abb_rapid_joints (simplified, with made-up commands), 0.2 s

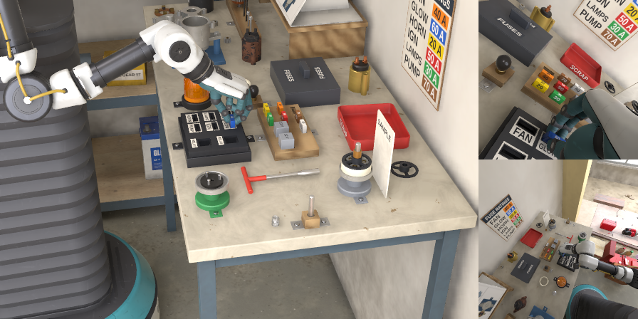R joints 0 20 113 14 -71 12, 452 -314 54, 5 2 -100, 100 -7 5, 2, tips 15 39 123, 24 55 125, 6 56 125, -10 43 56, -22 42 51. Torso joints 425. Base. Camera 144 -1679 895, 19 80 -56, 97 -24 -1
MoveAbsJ [-0.3,19.6,112.7,14.3,-71.4,12.1], v10, fine, tool0;
g_MoveTo 1.9;
Set_thumb [15.2,38.7,123.2];
Set_index [23.7,55.5,125.5];
Set_middle [5.8,55.7,125.0];
Set_ring [-10.0,42.6,55.8];
Set_little [-22.0,42.1,50.9];
Set_torso [424.9];
Set_base [0.0,0.0,0.0];

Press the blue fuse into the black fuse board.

MoveAbsJ [-0.4,19.6,112.9,14.2,-71.3,12.2], v10, fine, tool0;
g_MoveTo 0.4;
Set_thumb [15.2,37.7,123.2];
Set_index [23.7,54.5,125.5];
Set_middle [5.8,54.7,125.0];
Set_ring [-10.5,42.1,56.3];
Set_little [-21.6,42.1,50.9];
Set_base [-0.1,0.1,0.0];
